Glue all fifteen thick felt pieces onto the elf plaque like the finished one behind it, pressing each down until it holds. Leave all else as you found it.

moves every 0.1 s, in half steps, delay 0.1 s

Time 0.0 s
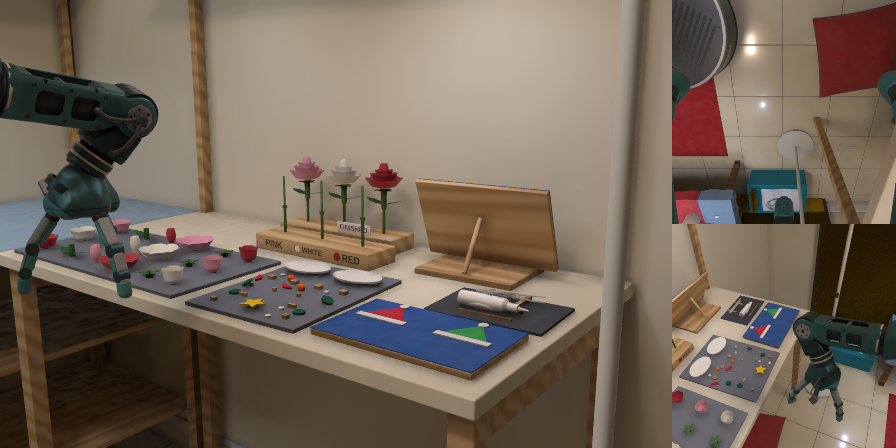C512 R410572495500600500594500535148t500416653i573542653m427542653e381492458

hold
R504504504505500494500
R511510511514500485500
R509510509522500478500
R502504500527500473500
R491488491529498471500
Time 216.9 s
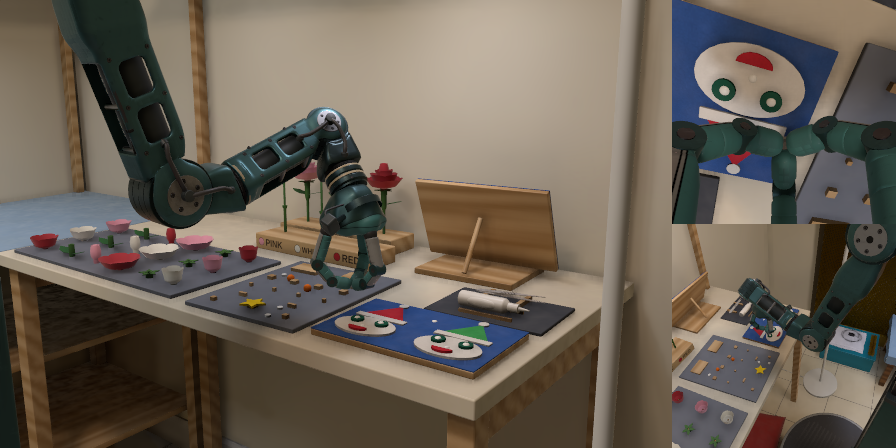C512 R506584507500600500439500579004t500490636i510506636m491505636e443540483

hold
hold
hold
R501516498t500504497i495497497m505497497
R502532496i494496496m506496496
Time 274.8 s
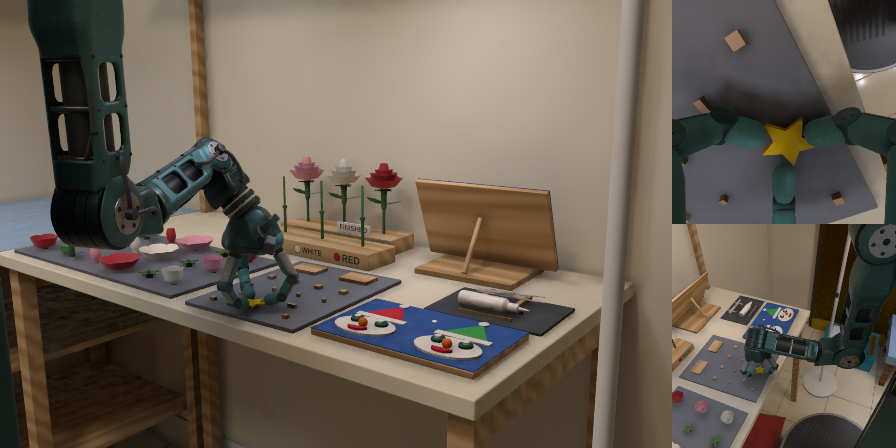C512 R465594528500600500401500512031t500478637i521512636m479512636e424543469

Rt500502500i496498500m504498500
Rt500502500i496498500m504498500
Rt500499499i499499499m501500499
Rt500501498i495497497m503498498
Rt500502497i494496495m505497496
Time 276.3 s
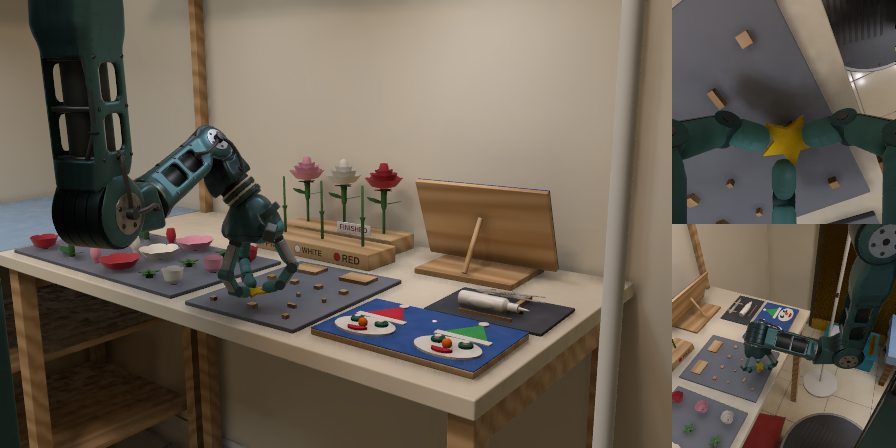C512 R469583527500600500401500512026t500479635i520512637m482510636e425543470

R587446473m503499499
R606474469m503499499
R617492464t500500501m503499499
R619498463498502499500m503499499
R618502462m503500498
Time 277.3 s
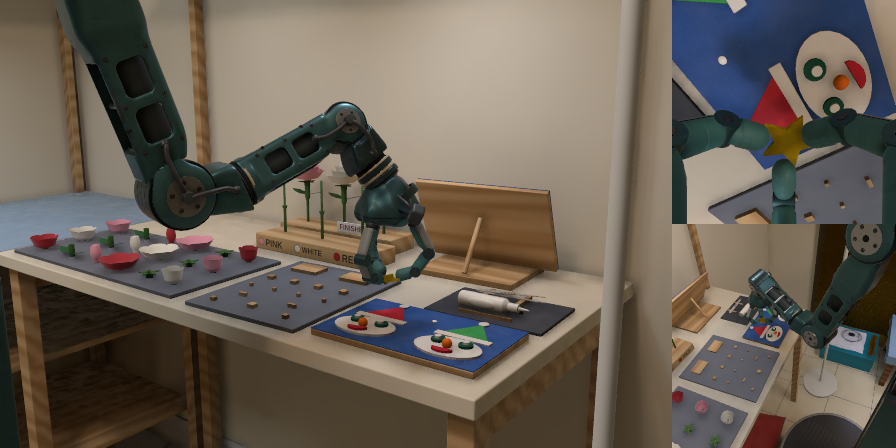C512 R526582509499600500401499515027t500479636i520512637m482511636e449538483

R577530476m503500499
R552524485501502498500m503500499
R526514494m503500499
Rm503500499
Rm503500499
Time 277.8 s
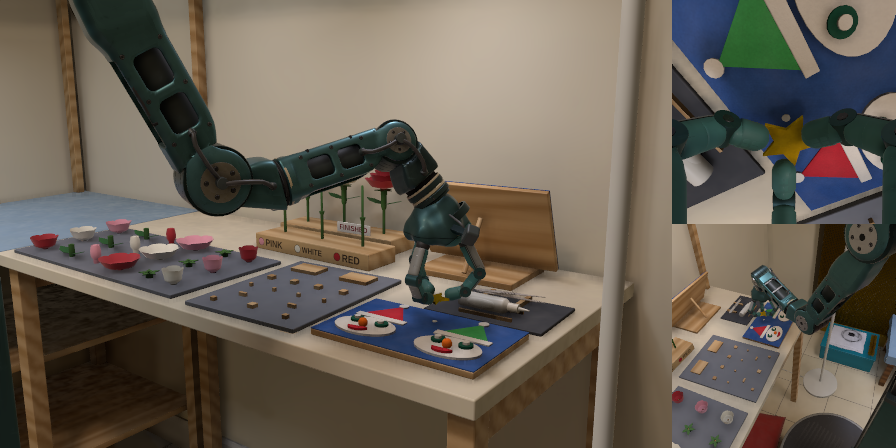C512 R536586506499600500401499516027t500479636i520512637m482511636e458535484

Rm503500499
Rm503500499
Rm503500499
Rm503500499
R499502502m503500499
Rm503500499
Rm503500499
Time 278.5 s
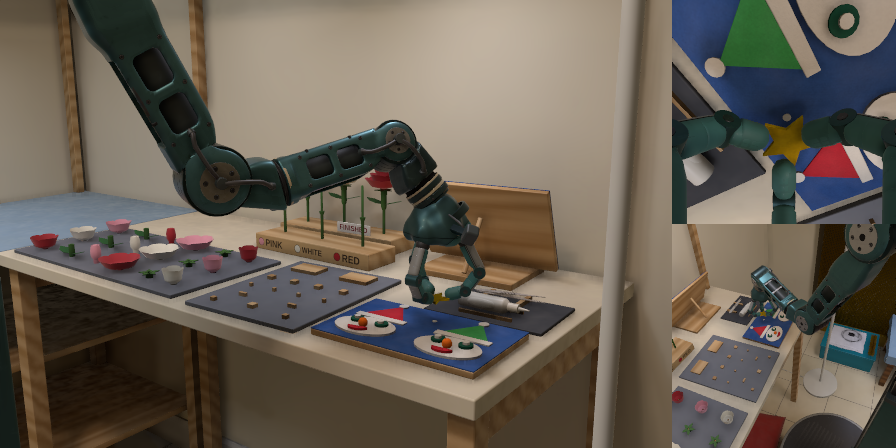C512 R535586506500600500401500516027t500479636i520512637m482510636e457535484

Rm503500499
Rm503500499
R500508500m503500499
R501524503498502499500m502500499
R500536504498504499500m502500499
R501534503m502500499
R502524501m502500499
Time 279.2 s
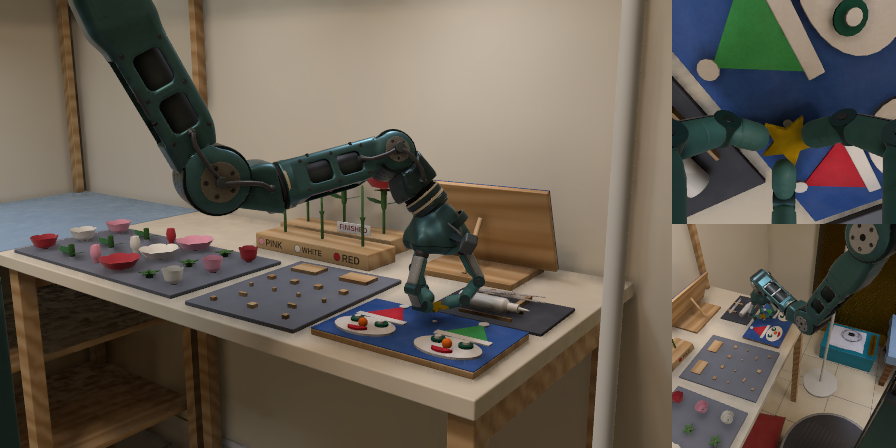C512 R535592507500600499401500517027t500479636i520512637m482511636e458535484

R500516500m502500499
R500510500m502500499
R500506500m502500499
Rt500501500i497498498m501500500
R500502500t500500501i500500501
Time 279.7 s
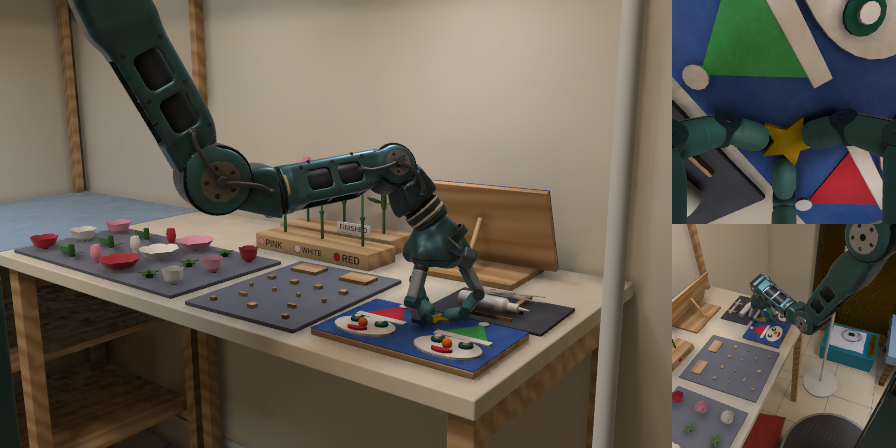C512 R536595507500600499402500517027t500479636i520512637m482511636e458535484

Rt500499500i501500500m499501500
Rt500498500i502501500m498501500
R500502500t500497500i503502500m497502500
Rt500496500m497502500
Ri504502501m497502500
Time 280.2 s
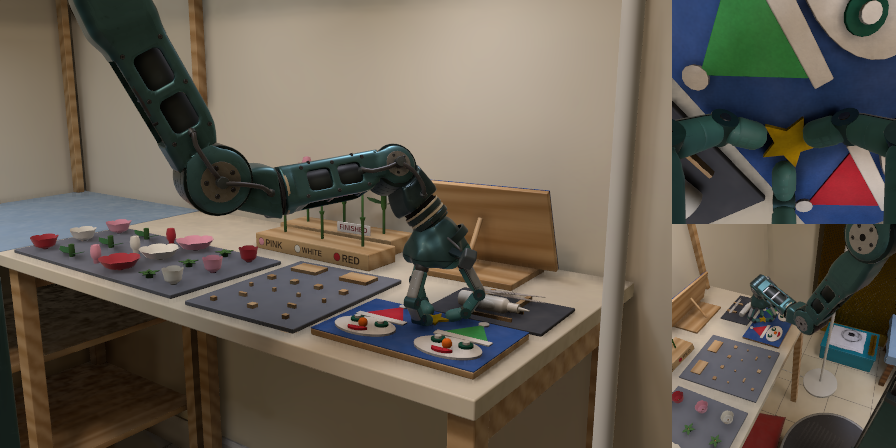C512 R536595507500600499402500517033t500475636i522513637m479512636e458535484

Ri504502501
Ri504502501
hold
R500496500i503502501
R500490500
R500482500i501500500
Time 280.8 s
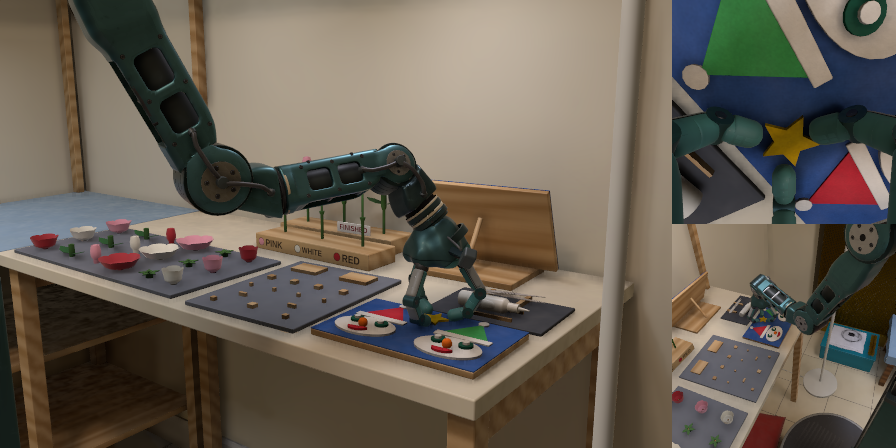C512 R536594507500600499401500517038t500474636i526515637m477513636e458535484

R500480500t500499500i498499499
R499480497t500505500i494497499m504498500
R496482494t500511500i489494499m509495500
R496486494i489494500m510494501
Rt500509500i489494500m509495500
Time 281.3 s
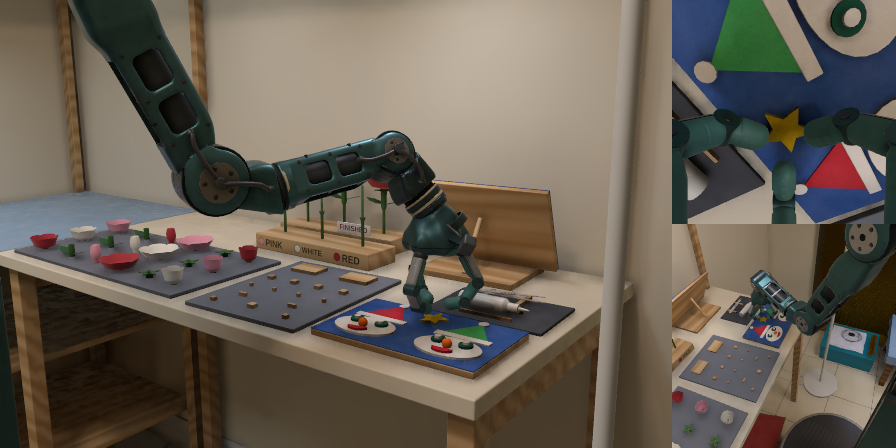C512 R535589506500600499401500517018t500484636i516509637m485509637e457535484

R499498497t500498499i498499498m502499498
Rt500498501i498499500m502499500
R500500500t500502500i498499500m502499500
Rt500501499i497498499m503499499
Rt500501500i499499500m501499500
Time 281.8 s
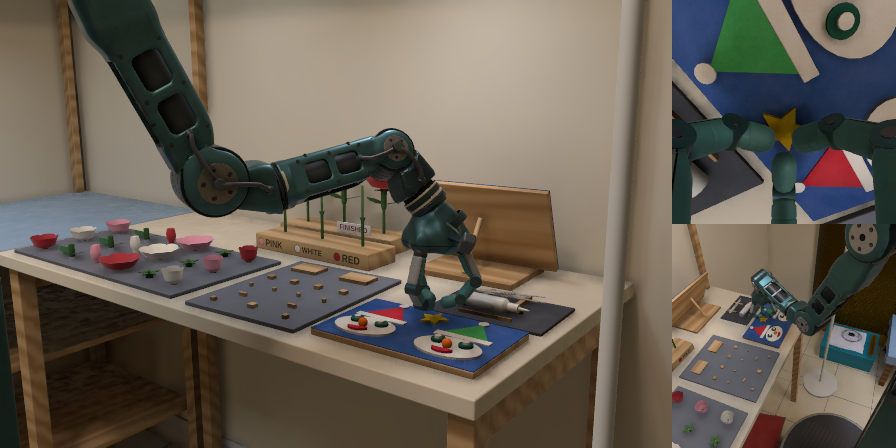C512 R535589506500600499402500517011t500485636i512507636m489506636e457535484

Rt500501500i499500500
R500502500t500503500i497498499m503498499
R500506500t500503500i499499500m500500501
R500516500t500501500i498499499m502499499
R500522500t500500501i501500501m499501501
R500522500
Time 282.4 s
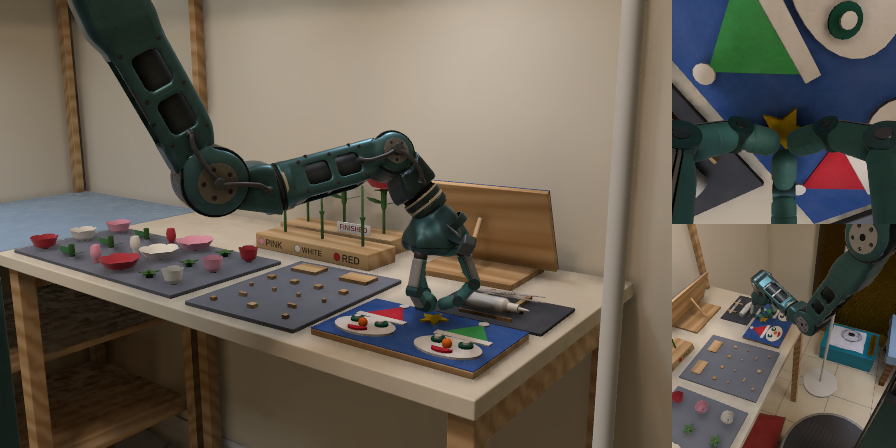C512 R535592506500600499402500517007t500487636i510506636m490506636e457535484

R500514500
R500508500
R500506500
R500506500
R500506500
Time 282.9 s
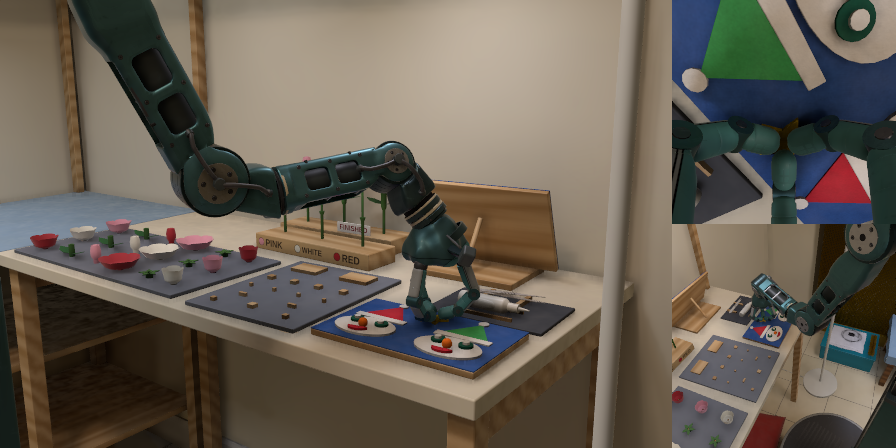C512 R535594506500600499401500517008t500487636i511506636m490506636e457535484

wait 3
R500498500
R500488500m499501501
R500466500
R500442500
R500412500
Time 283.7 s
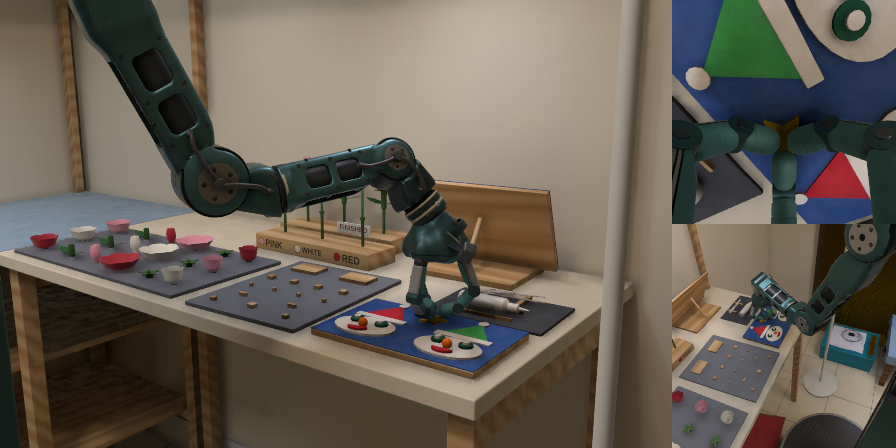C512 R535588506500600499402500517009t500487637i511506636m489506637e457535484

R501390498t500497500i503502500m498501500
R503378488502502501500t500492500i507504500m493504500
R505384472502504501500t500487500i512507500m489507500
R512412436499510502500t500484500i515509500m485509500
R519448404499512502500t500484505i516509507m484509507
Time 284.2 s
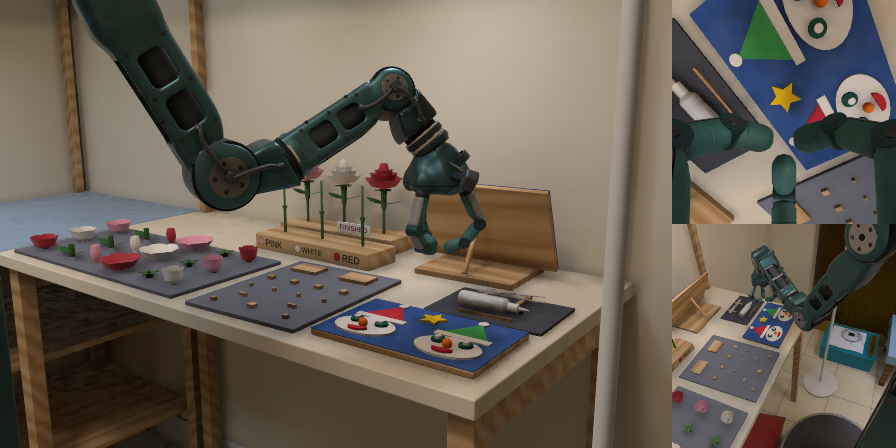C512 R536560500501600500402501521032t500475637i521512636m479512637e463533484

R522480386499514502500t500483514i516509515m483510515
R521500387500514500500t500484515i516509515m487507513
R516510409500510500500t500483510i516509509m484509509
R511512437500508500500t500483503i515509503m485509503
R507508468t500482500i516509500m483510501
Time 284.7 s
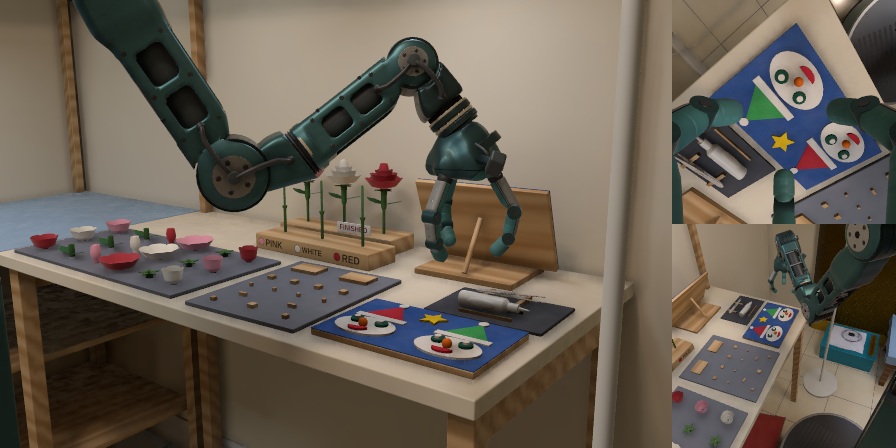C512 R541559476500600501405500530082t500451653i543525652m458524652e466532474

R502504490498502499500t500481500i516509500m484509500
hold
R499500502
hold
hold
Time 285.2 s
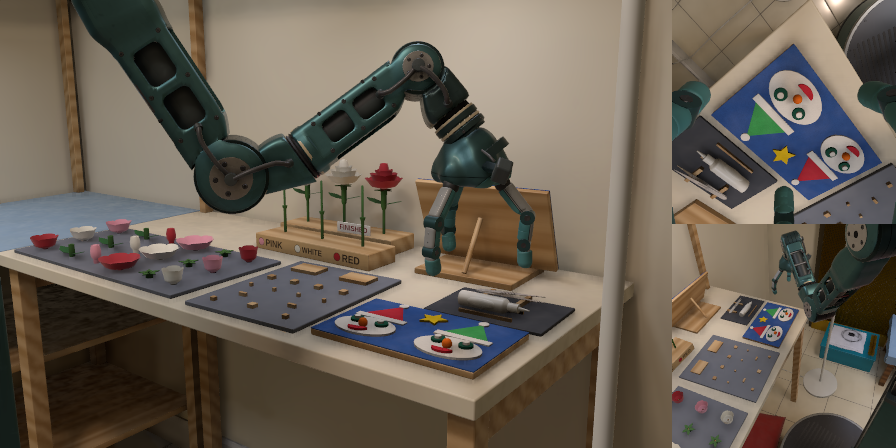C512 R541560474500600500405500531123t500430653i561535653m440535653e466532474

hold
hold
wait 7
R483510510500504500500t500507500i495497500m505497500
R465522522500506500500t500513500i490495500m510494500
R453530530500508500500i490494500m510494500
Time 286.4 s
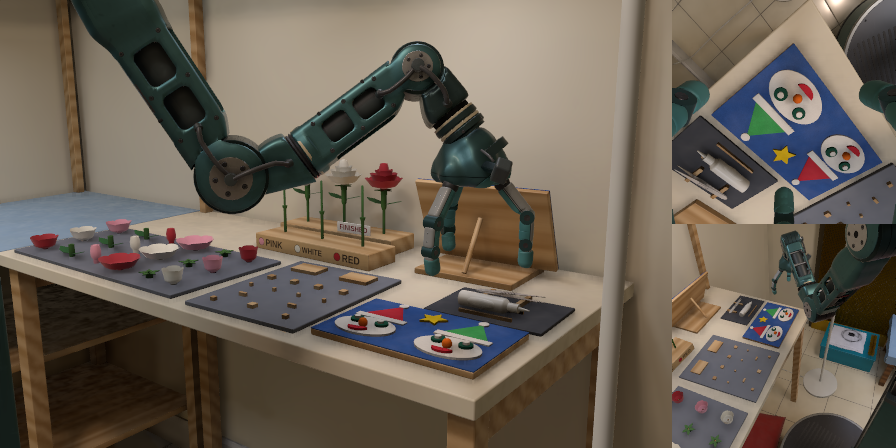C512 R538562476500600500406500533113t500436653i557533653m444533653e463534475

R449530533500510500500i490494500m510494500
R449530533500512500500t500503499i490494500m510494500
R449532533499512502500t500503500i490494500m510494500
R450532531499510502500t500505500i490494499m510494498
R450532531500510500500t500508500i490494494m510494493
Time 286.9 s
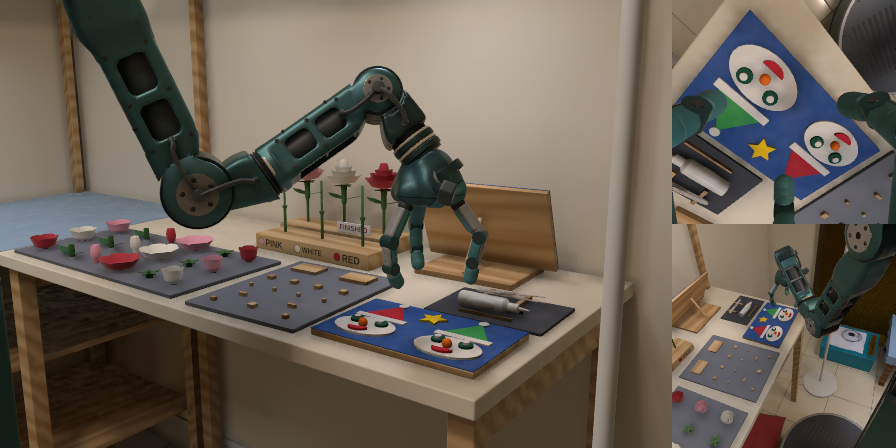C512 R526569483500600500409500542087t500444653i543525652m457525652e450539477

R448532530500510500500t500508500i490494490m510494489
R448532532500510500500t500511496i489494485m511494486
R449532533502510501500t500512491i490494489m510494490
R449532533502510501500t500512489i490494494m510495495
R450530531499510502500t500512487i491495498m509495498
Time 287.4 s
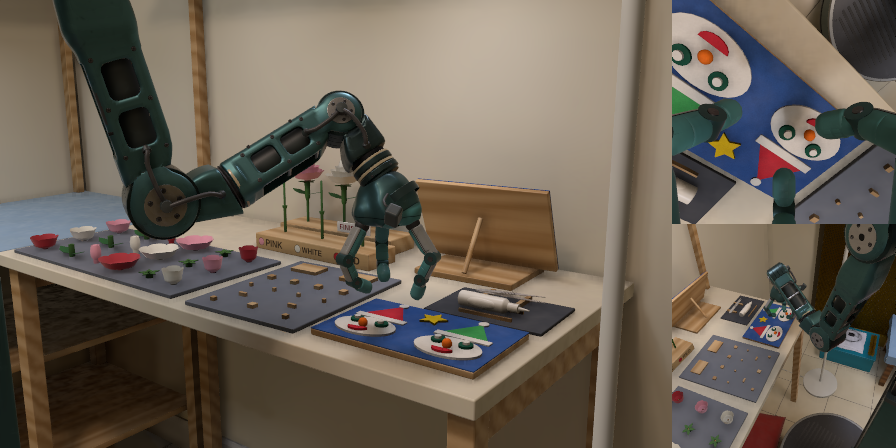C512 R513577491500600500413500550051t500460647i527515637m474515637e439542476

R450530531499510502500t500511492i490494500
R455528529500510500500i495497500m505497500
R462524523500508500500t500505499i496498500m504498500
R477516514t500504499
R491506505502502501500t500505500
